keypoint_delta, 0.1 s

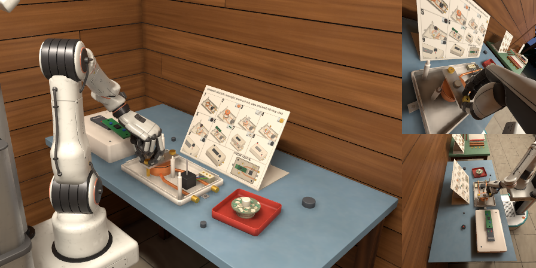R -186 710 1363, 0 100 1, 98 0 -21, 15, tips 21 47 177, 34 82 178, 9 83 177, -14 58 81, -31 59 73. Base. Camera 787, 1 41 91, 100 -2 0

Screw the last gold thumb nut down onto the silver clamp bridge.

R502500503517499502481499491t502517495i498491497m500495498r500501500l501500499 B500500500
